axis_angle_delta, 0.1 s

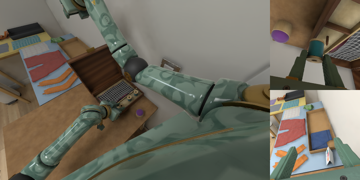R 715 -26 477, 84 25 -48, 28 -96 0, 73. L 358 -56 108, 28 -61 -74, 91 42 0, 31. Base. Camera 112 -32 620, 51 -25 -82, -45 -89 0

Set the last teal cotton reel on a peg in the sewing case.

right position: 0.0 0.0 0.0
left position: 1.6 -0.7 -0.1; rotation: 0.00 0.01 1.00 2.5; gripper: 2.9
base: 0.0 0.0 0.0
